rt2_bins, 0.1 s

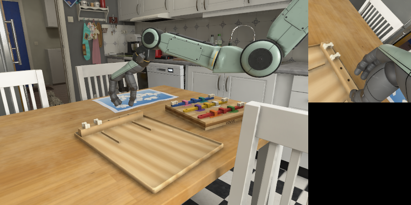R 763 -50 100, -1 -1 -100, 100 1 -1, 36, tips 19 29 148, 31 84 150, 8 84 150, -13 48 79. Camera 376 633 321, 34 -90 -28, -94 -35 -2

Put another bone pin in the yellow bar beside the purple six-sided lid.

0 139 142 128 129 128 110 175 128 128 128 128 128 128 128 128 128 128 128 128
